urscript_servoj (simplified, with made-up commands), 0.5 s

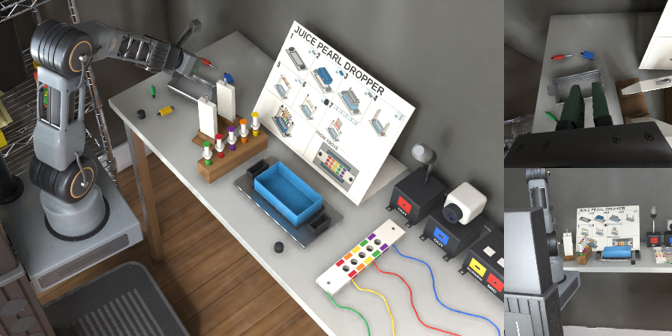R joints -25 11 124 88 -5 97, 510 196 178, 68 23 -70, 32 -95 0, 15. Torso joints 517. Base. Camera -121 -1059 1471, 34 52 -78, 84 -55 0
servoj([-0.4434, 0.1871, 2.1677, 1.5367, -0.0862, 1.6855])
rq_move(215)
set_torso([0.517])
set_base([0.000, 0.000, 0.0000])

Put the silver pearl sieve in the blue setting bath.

servoj([-0.6772, 0.4147, 2.0498, 1.1869, -0.2281, 2.1784])
set_base([0.000, 0.000, -0.0002])
